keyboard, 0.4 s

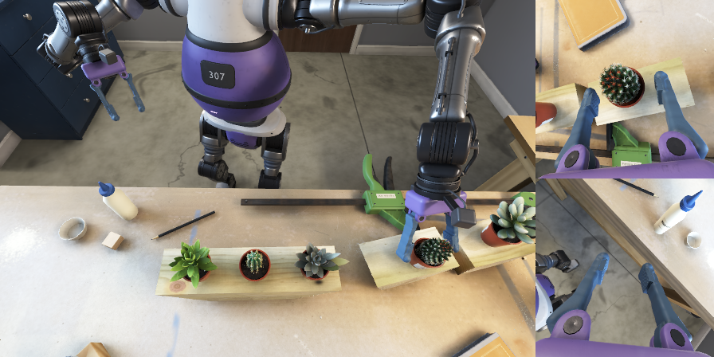R -355 449 510, 30 82 -49, -85 0 -53, 49. L 320 479 162, 11 81 -58, -98 0 -19, 87. Camera 1516, 1 83 56, 100 -2 0

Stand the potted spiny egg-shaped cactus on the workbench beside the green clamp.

L> d2 f12 s8 x13
